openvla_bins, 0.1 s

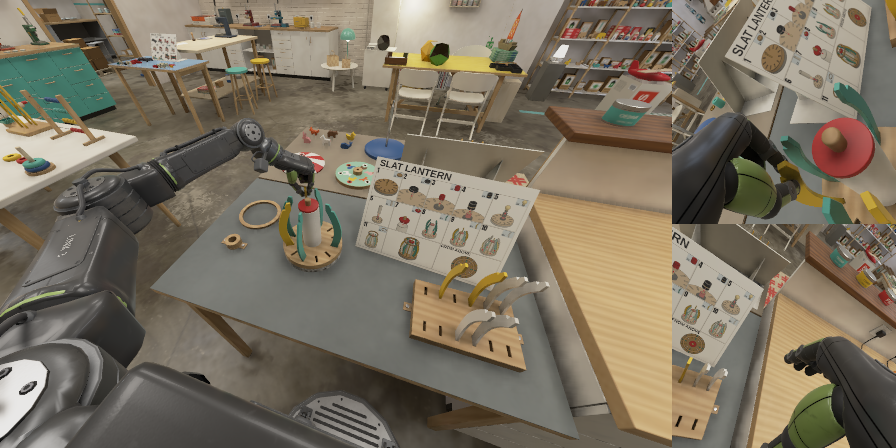R 422 52 244, 1 69 72, 53 -62 59, 96, tips 15 -12 123, 21 106 124, 4 106 125, -13 107 122, -28 104 102. L -91 -97 678, 8 66 75, -96 26 -13, 0, tips 15 -37 124, 17 -53 126, 7 -45 63, -10 -43 56, -22 -42 51. Base. Head 17 46. Camera 1408, 0 -70 -72

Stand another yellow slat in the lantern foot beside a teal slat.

128 128 128 128 128 128 255 128 128 128 128 128 128 128 128 128 128 128 128 128 128 128 129 129 129 128 128 128 1 128 128 128 128 128 128 128 128 128 128 128 128 128 128 128 128 128 128 128 128
